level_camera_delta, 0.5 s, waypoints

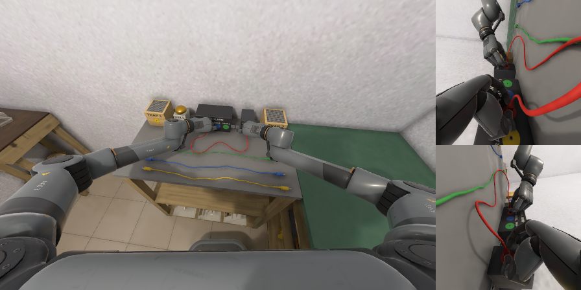R 147 552 529, -1 68 74, -95 -23 20, 5, tips 17 31 108, 25 58 109, 6 46 63, -14 43 56. L -48 552 555, 18 66 73, -97 23 3, 4, tips 17 -31 108, 25 -58 109, 6 -45 63, -14 -43 56. Camera 1447, 0 79 61, 100 0 0

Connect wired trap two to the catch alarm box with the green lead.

R513470469499530498508t500496500i500508500m500499508r500498507 L460470477499471501507t501504500i501492500m500501508r500502507
